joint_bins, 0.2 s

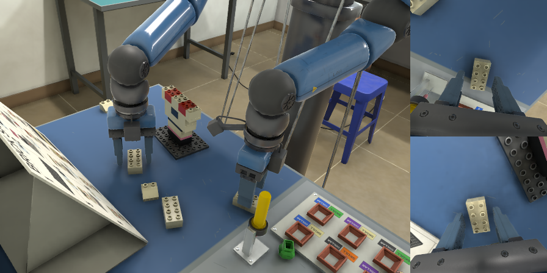R joints -22 11 66 0 -77 -35, 458 -66 25, 0 0 -100, -83 55 0, 52. L joints -6 -12 95 0 -84 113, 353 187 46, 0 0 -100, -96 -29 0, 52. Torso joints 820. Base. Camera 785 457 539, -58 -55 -59, -72 69 7

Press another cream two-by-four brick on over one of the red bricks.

128 129 123 128 132 128 115 128 128 128 128 128 128 141 128 128 128 128
